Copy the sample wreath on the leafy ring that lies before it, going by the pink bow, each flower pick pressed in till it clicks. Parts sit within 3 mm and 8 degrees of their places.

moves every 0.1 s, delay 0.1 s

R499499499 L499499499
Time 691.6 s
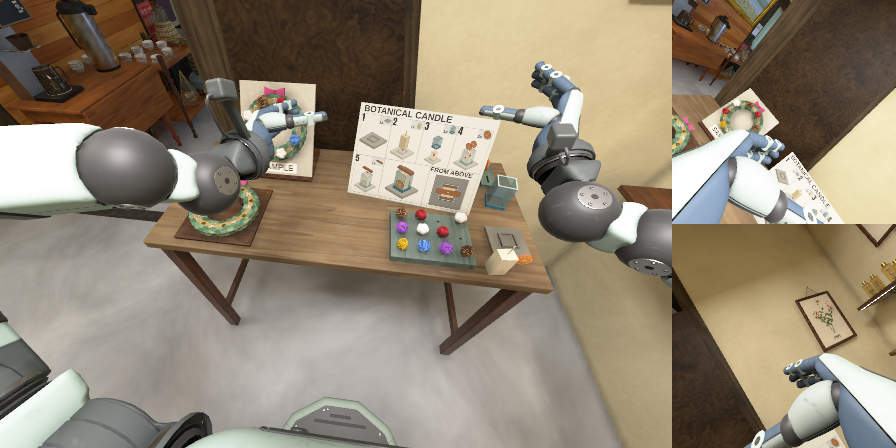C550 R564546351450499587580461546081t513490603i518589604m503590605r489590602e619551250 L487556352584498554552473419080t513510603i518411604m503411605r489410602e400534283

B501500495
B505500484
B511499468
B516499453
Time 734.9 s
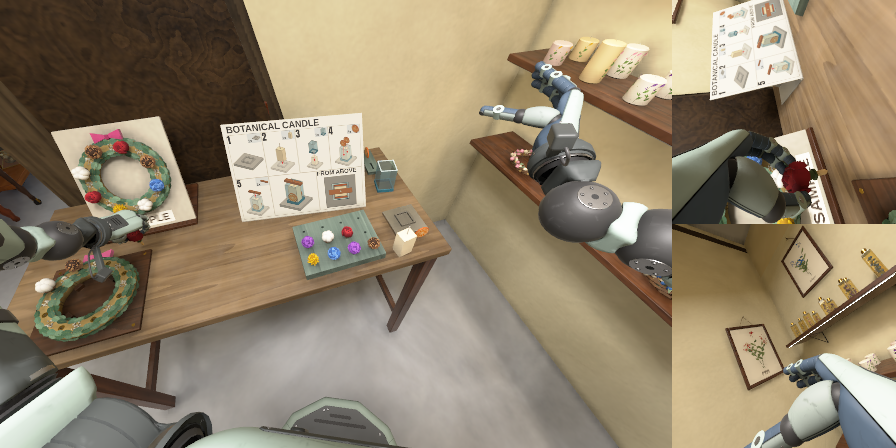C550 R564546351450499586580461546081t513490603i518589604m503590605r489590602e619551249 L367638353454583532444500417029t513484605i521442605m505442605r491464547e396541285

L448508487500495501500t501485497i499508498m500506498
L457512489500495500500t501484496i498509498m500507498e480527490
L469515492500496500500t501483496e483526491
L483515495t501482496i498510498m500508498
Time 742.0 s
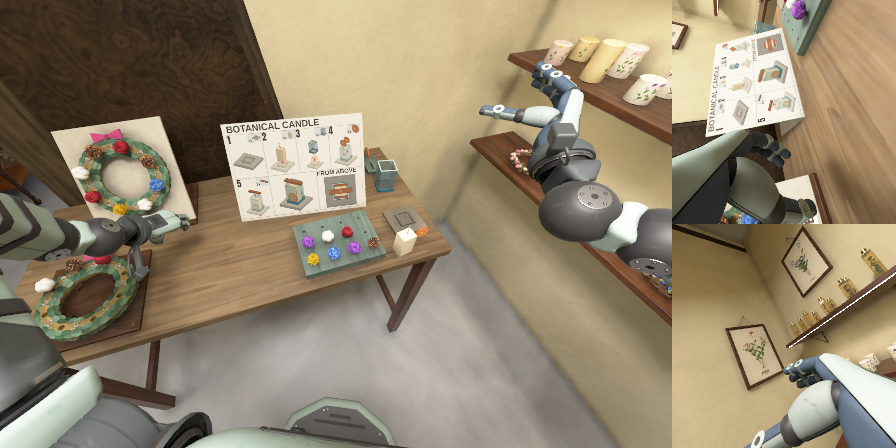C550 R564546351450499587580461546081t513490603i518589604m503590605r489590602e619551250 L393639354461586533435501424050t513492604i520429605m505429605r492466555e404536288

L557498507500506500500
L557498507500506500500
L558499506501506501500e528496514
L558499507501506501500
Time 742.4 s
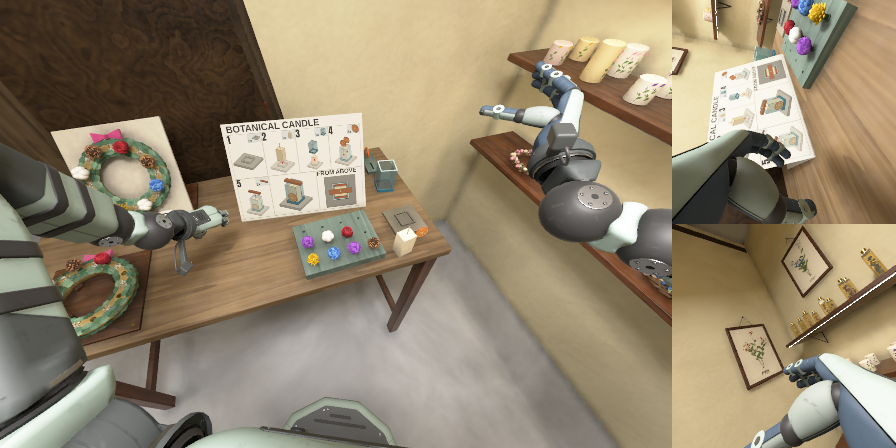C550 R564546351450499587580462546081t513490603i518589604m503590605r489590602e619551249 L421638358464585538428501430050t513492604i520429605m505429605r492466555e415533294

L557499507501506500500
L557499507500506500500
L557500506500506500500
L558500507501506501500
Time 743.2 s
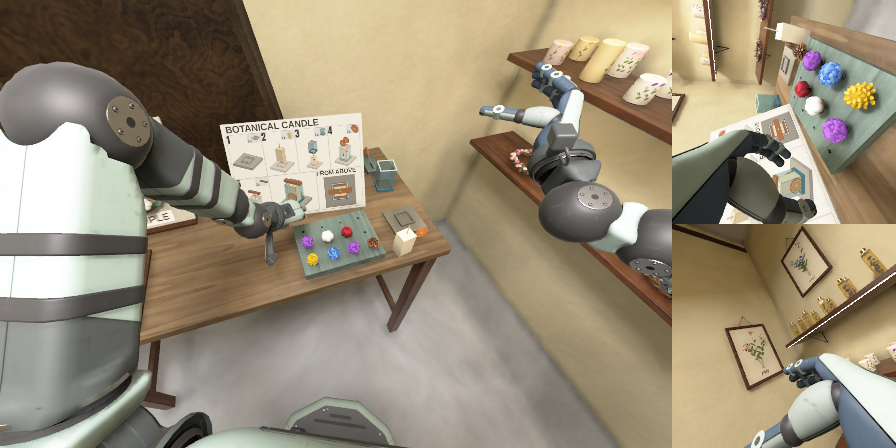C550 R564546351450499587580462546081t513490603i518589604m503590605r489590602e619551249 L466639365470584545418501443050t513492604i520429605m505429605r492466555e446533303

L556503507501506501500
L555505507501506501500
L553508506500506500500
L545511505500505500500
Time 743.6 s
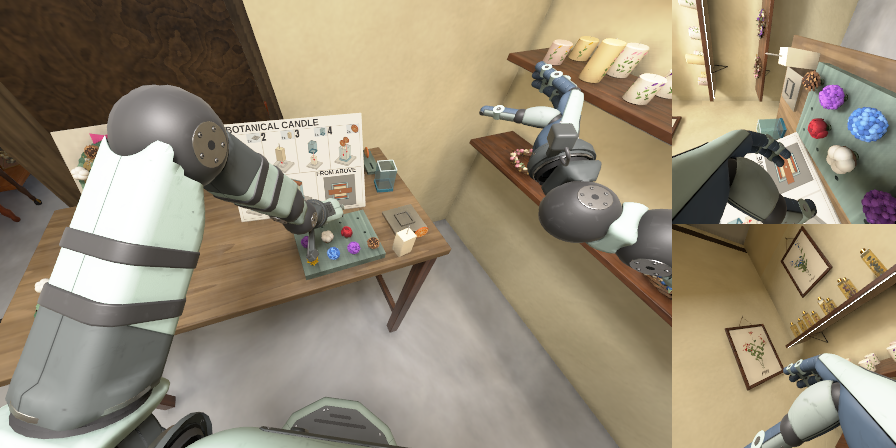C550 R564546351450499587580462546081t513490603i518589604m503590605r489590602e618551249 L491641368473583548413500451050t513492604i520429605m505429605r492466555e461537304

L535513504501504500500e518521506
L521513502501503500500
L509511501
L503507500
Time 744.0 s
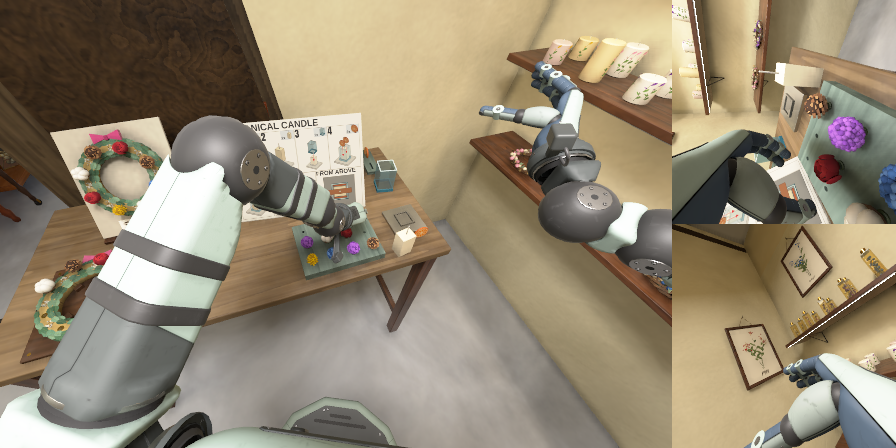C550 R564546351450499587580462546081t513490603i518589604m503590605r489590602e618551249 L507647370475583550410500456050t513492604i520429605m505429605r492466555e469545306

hold
hold
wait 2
L498499499
L497499499
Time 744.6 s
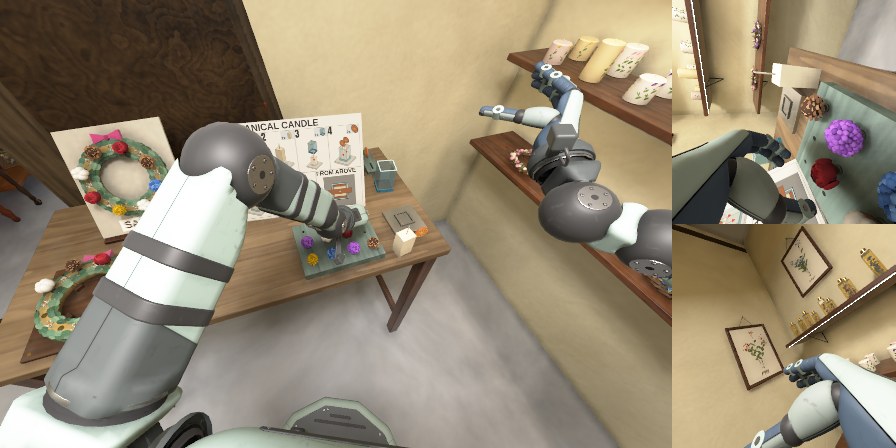C550 R564546351450499587580462546081t513490603i518589604m503590605r489590602e618551249 L508648370476583550410500456050t513492604i520429605m505429605r492466555e470547307

L497499499
hold
hold
L498507499t500498500i500502500m500501500
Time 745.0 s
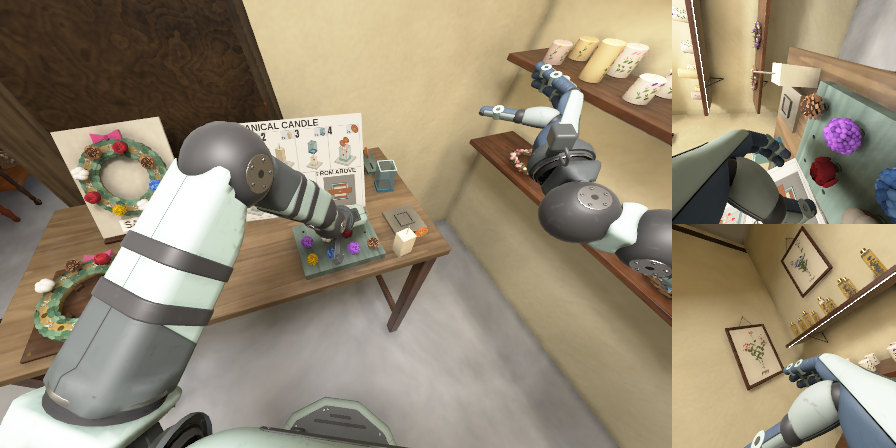C550 R564546351450499587580462546081t513490603i518589604m503590605r489590602e618551249 L507648370476583550410500456050t513492604i520429605m505429605r492466555e470547307

L498514499t500495500i500505500m500504500
L499518499t500495500i500506500m500505500e496518509
L499517500t500495500i500505500m500505500e491518510
L498514499t500496500i500504500m500505500e493516508
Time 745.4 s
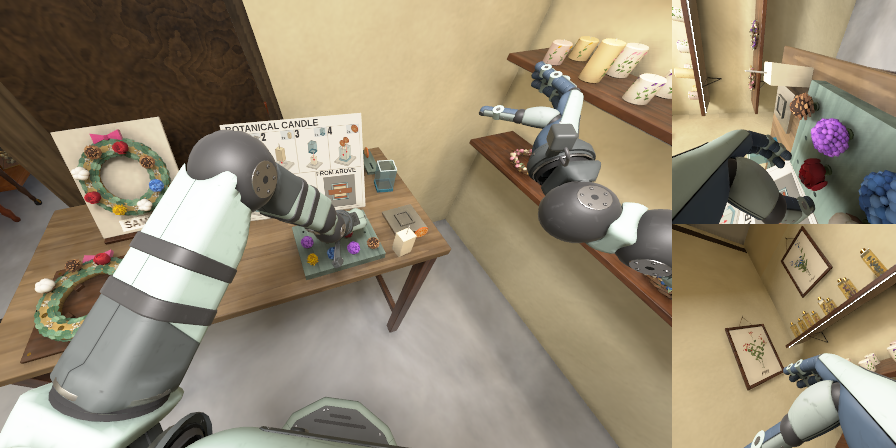C550 R564546351450499587580462546081t513490603i518589604m503590605r489590602e618551249 L507653370476583550410500456043t513489604i520433605m505432605r492466555e470551309

L498510499t500496500i500505500m500505500
Lt500496500m500505500
Lt500496500i500504500m500505500
Lt500499500i500504500m500505500
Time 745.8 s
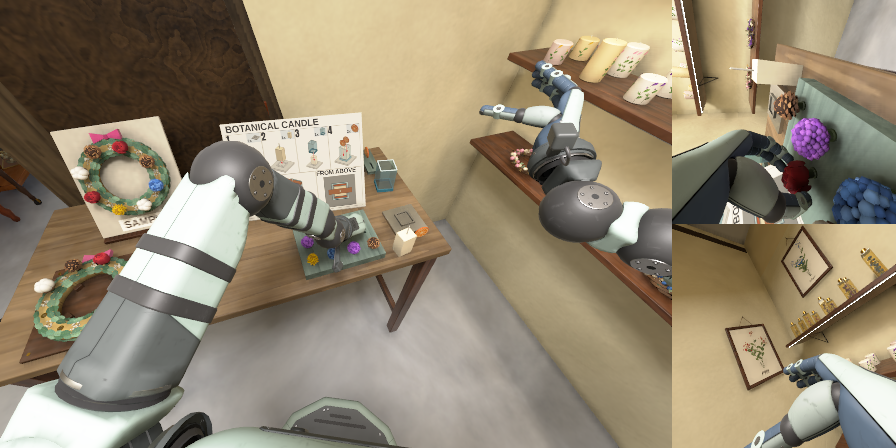C550 R564546351450499587580462546081t513490603i518589604m503590605r489590602e618551249 L507657370476583550410500456033t513484604i520439605m505438605r492466555e468555311

Li500499500m500501500
Lt500492499i500502500m500502499r500500499
Lt501485497i499504499m500504498r500500497
L499498499t501482496i499508499m500507498
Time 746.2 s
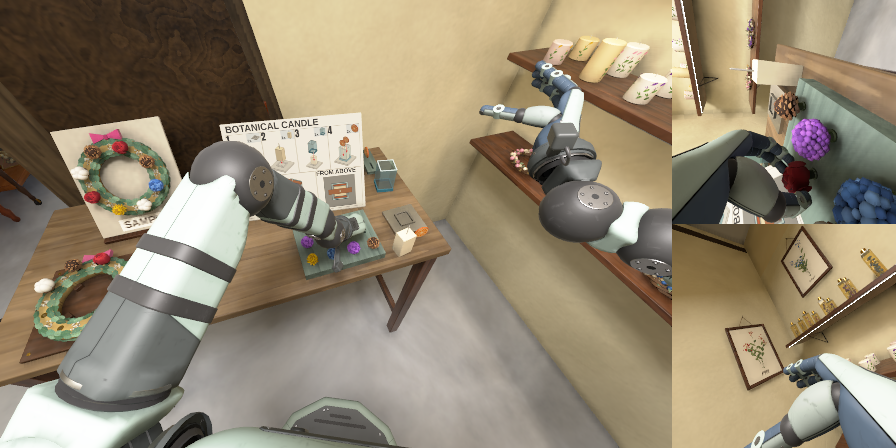C550 R564546351450499587580462546081t513490603i518589604m503590605r489590602e618551249 L507657370476583550410500456031t513483605i520440605m505440605r492466555e468555311

L499492499t501484496i499508498m500508497
L499484499t501484496i499510498m500510497r500500498
L497474499r500500498
L491466498r500500498
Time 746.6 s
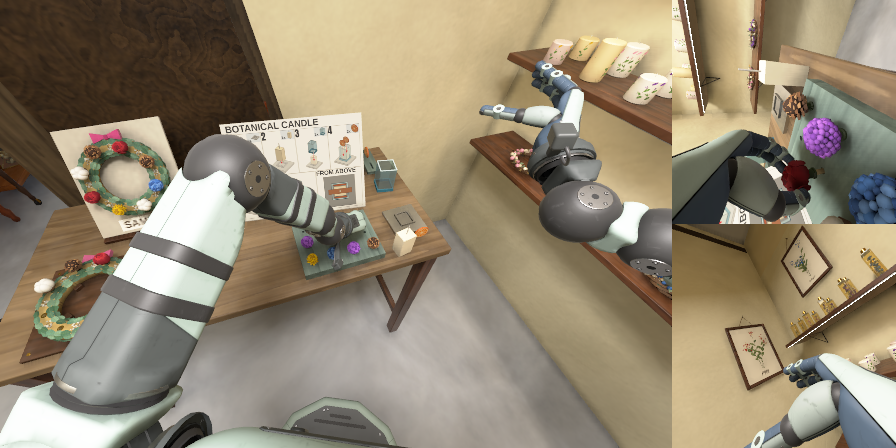C550 R564546351450499587580462546081t513490603i518589604m503590605r489590602e618551249 L507653370476583550410500456029t513482604i520440605m505440605r492466552e468553310

L476463498500498500500t501483496r500500498
L461465498500496500500
L450471497500495500500m500508498r500499498
L446477495500495500500
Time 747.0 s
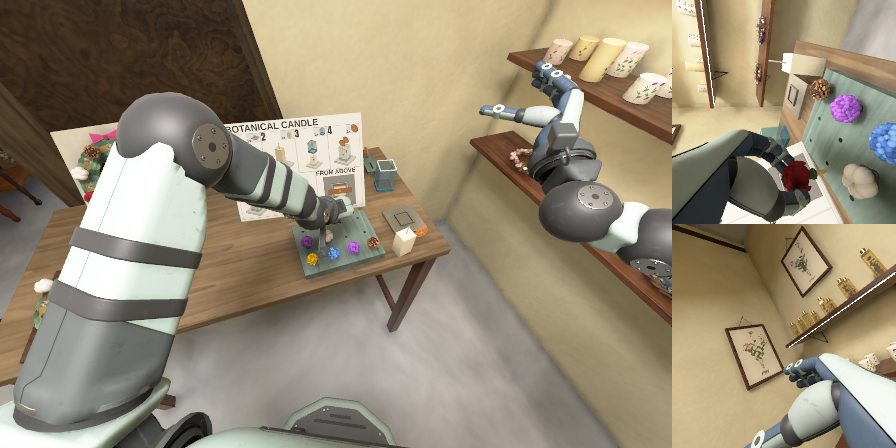C550 R564546351450499586580462546081t513490603i518589604m503590605r489590602e618551249 L495638370474583549412500453029t513482604i520440605m505441605r492466550e461540306

L444482493500495500500
L444485492500495500500r500499499
L444488490500495500500e460487490
L443489489500495500500
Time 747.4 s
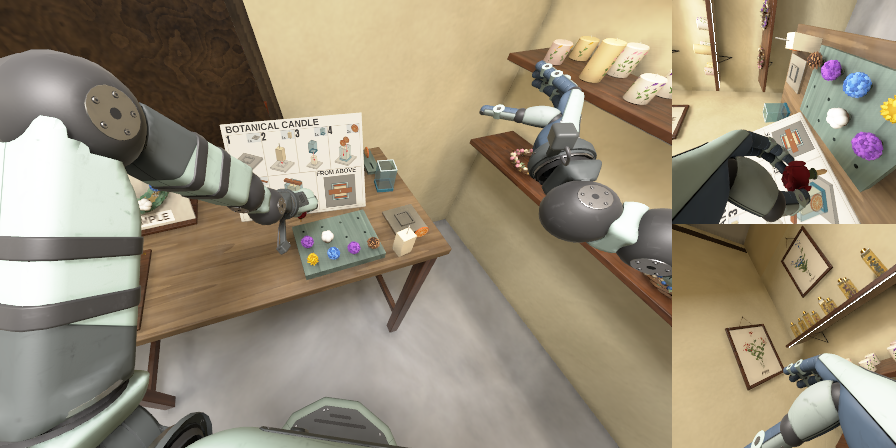C550 R564546351450499587580462546081t513490603i518589604m503590605r489590602e619551249 L472631367470583547415500447029t513482604i520440605m505441605r492465548e447530301

L443491489500495500500
L443492488500495500500
L443493487500495500500
L443494486500495500500
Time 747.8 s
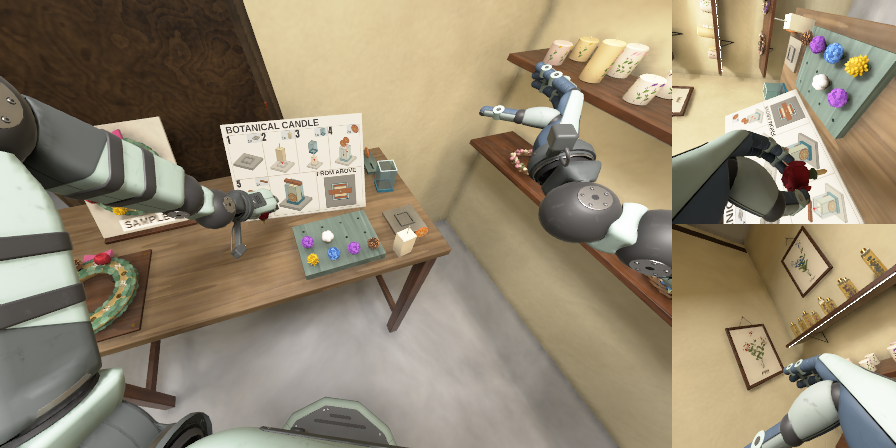C550 R564546351450499586580462546081t513490603i518589604m503590605r489590602e619551249 L448628363467583545420500441029t513482604i520440605m505441605r492464548e430526295

L443495485500495500500
L444495484500495500500
L444496483500495500500
L444497483500495500500
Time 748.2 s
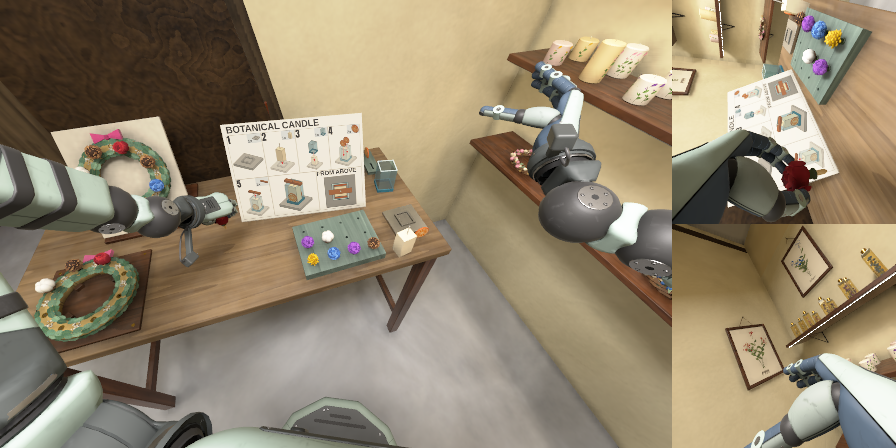C550 R564546351450499586580461546081t513490603i518589604m503590605r489590602e619551249 L428626358464583543424501436029t513482604i520440605m505441605r492464548e414525286

L444498482500495500500
L445499481500495500500e481503482
L446500480500495500500e493501492
L446501480500494500500e502500503
